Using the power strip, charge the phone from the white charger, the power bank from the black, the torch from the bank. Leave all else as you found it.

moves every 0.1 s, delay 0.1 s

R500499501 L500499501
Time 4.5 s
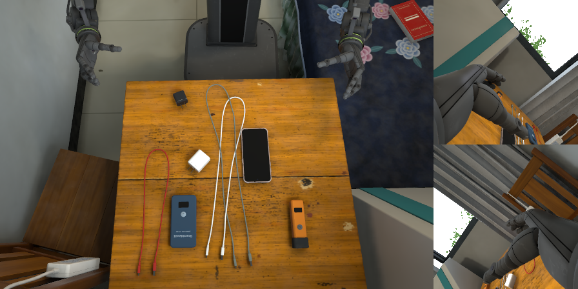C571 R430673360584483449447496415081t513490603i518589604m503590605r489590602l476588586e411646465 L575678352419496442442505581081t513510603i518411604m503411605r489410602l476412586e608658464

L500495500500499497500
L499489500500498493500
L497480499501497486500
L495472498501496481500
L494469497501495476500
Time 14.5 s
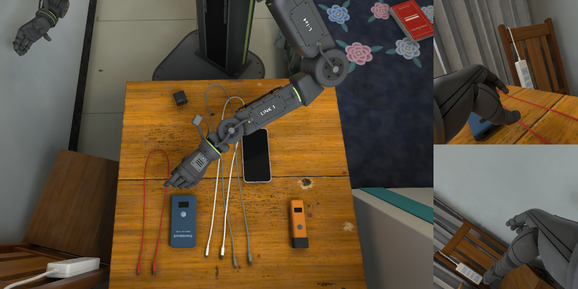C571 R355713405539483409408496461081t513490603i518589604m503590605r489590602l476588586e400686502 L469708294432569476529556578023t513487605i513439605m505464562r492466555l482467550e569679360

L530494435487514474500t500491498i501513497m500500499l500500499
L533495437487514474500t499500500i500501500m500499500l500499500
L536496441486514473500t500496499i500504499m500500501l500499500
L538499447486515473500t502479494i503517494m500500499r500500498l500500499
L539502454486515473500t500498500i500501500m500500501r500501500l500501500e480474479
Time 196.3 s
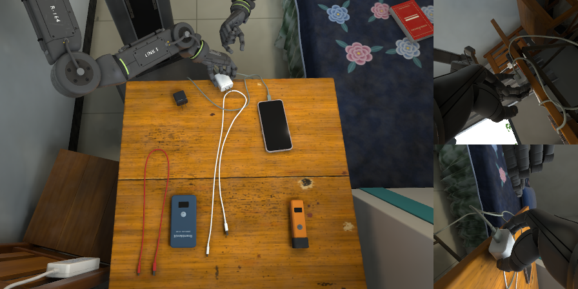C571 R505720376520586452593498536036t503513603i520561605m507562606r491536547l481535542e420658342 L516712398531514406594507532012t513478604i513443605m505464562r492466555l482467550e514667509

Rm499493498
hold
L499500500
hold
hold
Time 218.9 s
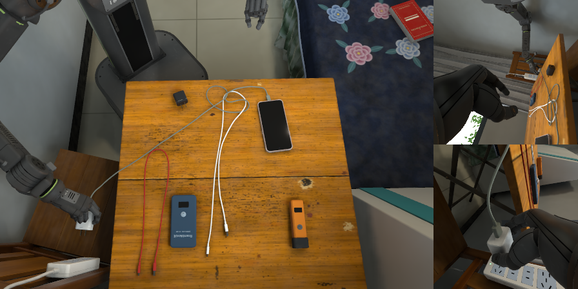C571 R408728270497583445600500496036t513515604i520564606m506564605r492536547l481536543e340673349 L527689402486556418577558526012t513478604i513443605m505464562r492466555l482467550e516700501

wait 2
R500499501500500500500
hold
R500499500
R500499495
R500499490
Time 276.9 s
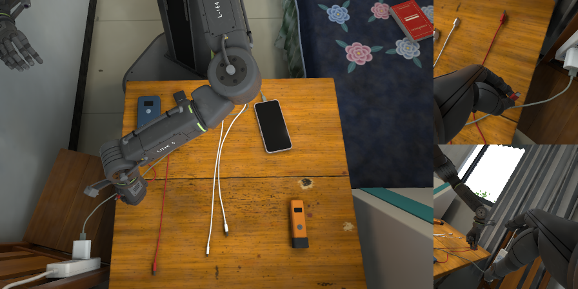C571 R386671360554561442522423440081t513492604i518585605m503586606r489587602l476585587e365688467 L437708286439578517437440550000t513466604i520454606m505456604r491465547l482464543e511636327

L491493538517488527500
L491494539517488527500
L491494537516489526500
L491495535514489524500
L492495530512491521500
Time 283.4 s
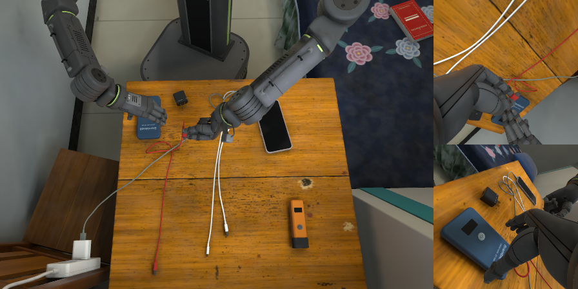C571 R449712341501599487600500506081t513490604i518588605m503589606r489590602l476587586e398659410 L480698323403523504477403505000t513466604i520454606m505456604r491465547l482464543e567636372

R498515514499501500500
R498521514
R498522510
R499517505
hold
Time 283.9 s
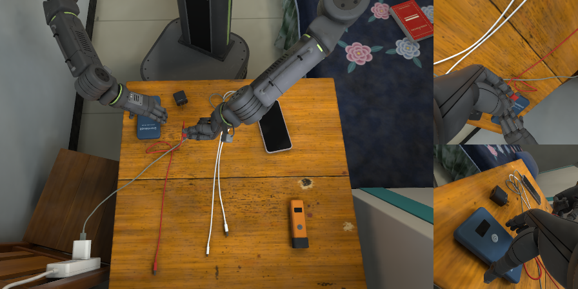C571 R449719344501599486600500505081t513490604i518588605m503589606r489590602l476587586e396662413 L480698323403523504477403505000t513466604i520454606m505456604r491465547l482464543e567636372

hold
hold
hold
Rt500503501i500497501m500498500r500497500l500498501
Rt500506501i500495501m500495500r500495500l500496502
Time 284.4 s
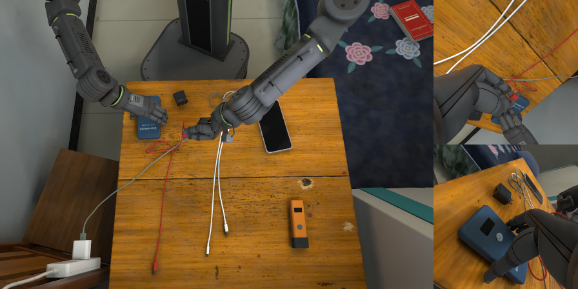C571 R449720345501599486600500505081t513490604i518588605m503589606r489590602l476587586e397663414 L480698323403523504477403505000t513466604i520454606m505456604r491465547l482464543e567636372

Rt500505501l500497501
Rt500505500i500497500m500496500r500495500l500499500
Rt500504500i500497500m500496500r500495500l500500501
Rt500504500i500497500m500496500r500495500l500496502
Rt500504500i500497500m500496500r500495500l501490504
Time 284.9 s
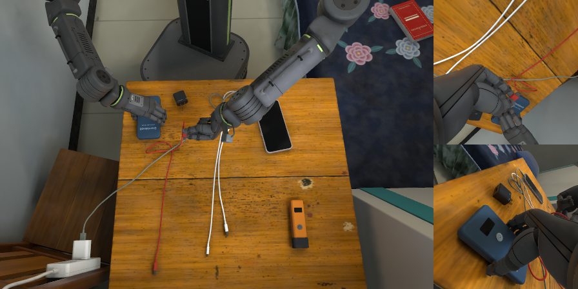C571 R449720345501599486600500505071t513498605i517581606m503583606r489582602l476584588e397663414 L480699323403523504477403505000t513466604i520454606m505456604r491465547l482464543e567636372

Rt500504500i500497500m500496500r500495500l501486503
Rt500504500i500497500m500495500r501500500
Rt500499500i500499500r500501500l500493500
Rt500508501i500497501m500499500r500499500l499504501
Rt501527499i500488501m500494500r500497500l500508500
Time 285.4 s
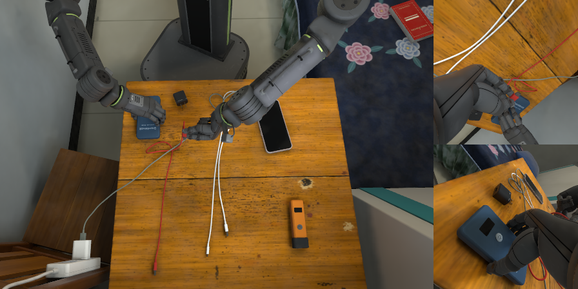C571 R449720345501599486600500505066t513500605i517579606m503578606r490579602l477568591e397663414 L480699323403523504477403505000t513466604i520454606m505456604r491465547l482464543e567636372

Rt502543492i500479500m500490499r500495500
Rt503546488i500475498m500486498r500493500
hold
Rt502543489
Rt501543489r501492500
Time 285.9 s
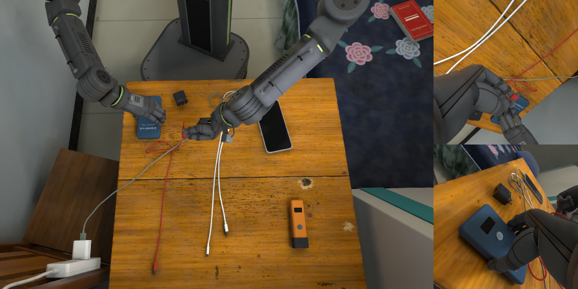C571 R449720345501599486600500505061t514505605i517579606m503579605r489579602l477576591e397663414 L480699323403523504477403505000t513466604i520454606m505456604r491465547l482464543e567636372

hold
hold
R500495501 L494497510
R500491502 L487495521501501501500
R499487504500501500500 L479493535503501502500
R498486507500502500500 L474491545503501502500
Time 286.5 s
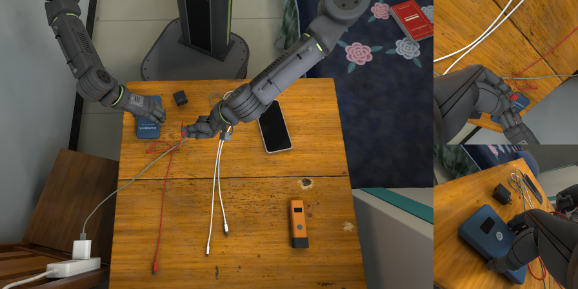C571 R449720344501599486600500505061t514504605i518579606m503579605r490578602l477576591e397663414 L479698325403523504477403505000t513466604i520454606m505456604r491465547l482464543e567636372

R496488513500504500500 L471493555504501502500
R495492519500506500500 L472496562504502503500
R493496525500507500500 L476503567
R492498528500508500500t500543489m501486499 L482509569503502502500
R492499530499508500500 L486514571503501502500
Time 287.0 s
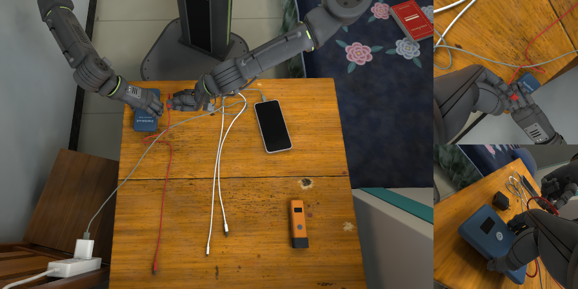C571 R447716350499599486600500499061t514504605i518579606m503579605r490578602l477576591e389664418 L468696346402520507480402501000t513466604i520454606m505456604r491465547l482464543e569636374

R492499531500509500500 L488516569503501502500
R493499527500508499500 L490515562502501502500
R494499522500506499500 L491512553502502502500e500523510
R495499517500505500500 L492511545e503533519
R496499516500505500500 L491512545502501501500e504547531
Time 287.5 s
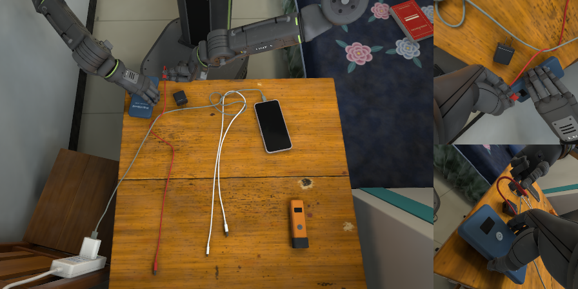C571 R444716360498599485599500488061t514504605i518578606m503579605r490578602l477576591e380667427 L464702372402518509482402498000t513466604i520454606m505456604r491465547l482464543e569641376

R495499518500505500500 L487516550502501501500e501559542
R495500519500505500500t499543489 L480521555503500502500e494566549
R495501518500505500500 L472525556503500502500e484571555
R496504514 L468528549504500502500e476568557
R498507510 L467530538504500502500e471560555
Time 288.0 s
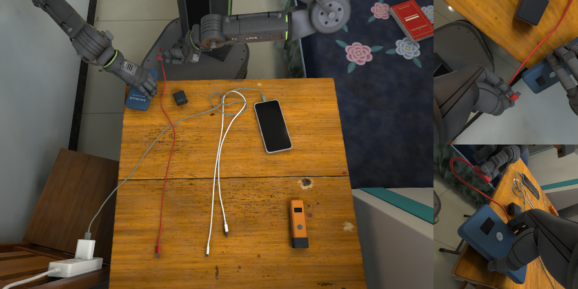C571 R442716367497599485598500481062t513504605i518578606m503579605r490579602l477576591e375668433 L457709392402515512485401495000t513466604i520454606m505456604r491465547l482464543e568663391

R498509505500501500500 L472529522e472546545
R499509503 L480525505e477531530
R500508501 L489519494e485518517
R500505501 L495511493e491509508
Rt504546487i499474498m500485498r500493500l500498500 L498505496e496504503
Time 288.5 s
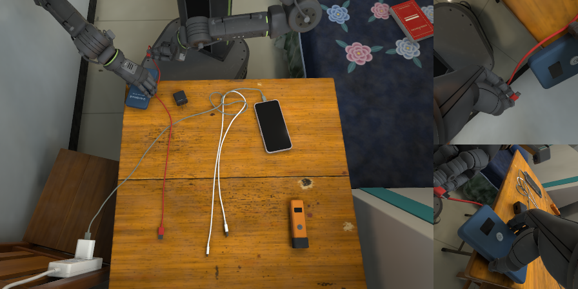C571 R442720369497599485598500479062t512504605i518578606m503579605r490579602l477576591e374670436 L447720400402512512486401491000t513466604i520454606m505456604r491465547l482464543e559681408

L500501498500500500500e498501501
L500500500
L500500500
Rt503547486i500473498m501484498l500498500
hold
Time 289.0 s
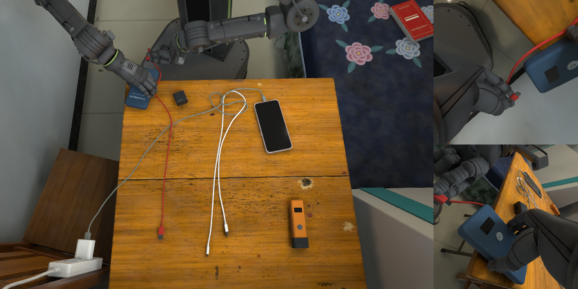C571 R442720369497599485598500479061t514504605i517578605m503578605r490578602l477574591e374670436 L446721399402512512486401491000t513466604i520454606m505456604r491465547l482464543e558682409

L500499498499503499500
L500498496498506497500
R500501500t503549484i499470496m500481498l500497500 L499498492497509495500
R500500500 L499498489497512494500
L499498487497513493500
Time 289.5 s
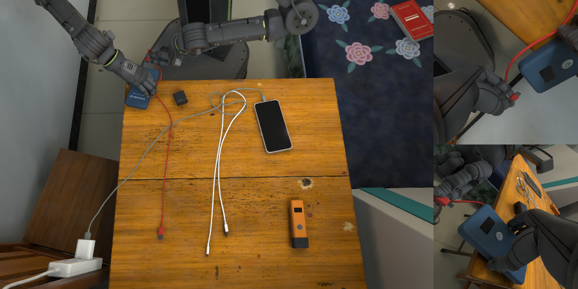C571 R442720369497599485598499479061t515504605i517578605m503578605r490578602l477570591e374670436 L446721397403516518483402494000t513466604i520454606m505456604r491465547l482464543e557682406

L499498488497514493500
Rt502549483i500469496m501480497r500493500l500499500 L499498490497512494500
R500499501 L499498492497510495500
L499498495
hold
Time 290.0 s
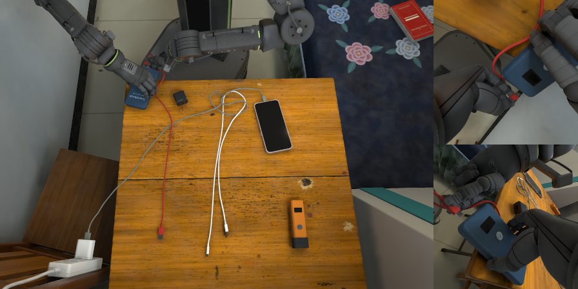C571 R442720369497599485598500479061t516504605i517578605m503578605r489578602l477568591e375670436 L446721393409525533474403502000t513466604i520454606m505456604r491465547l482464543e553681397

hold
L500499500
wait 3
L500499500500501500500
L501499499500503501500
L501499499501503501500
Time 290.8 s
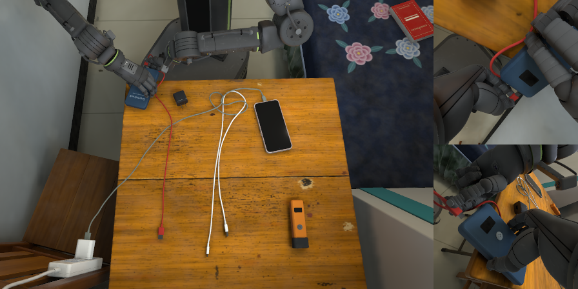C571 R442720369497599485598500479061t516504605i517578605m503578605r489578602l477568591e374670436 L446721393410526535473404503000t513466604i520454606m505456604r491465547l482464543e552681395

L502499499501503501500
L501499499
L501499500500502501500
L500499500
hold
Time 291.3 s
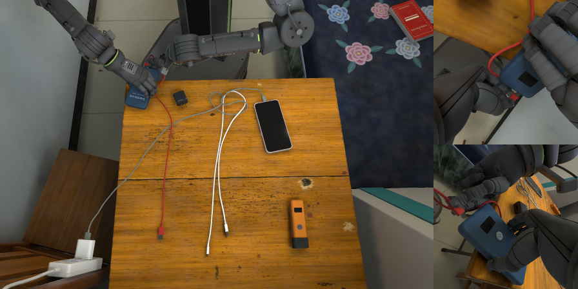C571 R442720369497599485598500479061t516504605i517578605m503578605r489578602l477568591e374670436 L446721392411525538474403502000t513466604i520454606m505456604r491465547l482464543e552680394

L500499501500500500500
hold
hold
L500500500
L499500499
L499500498
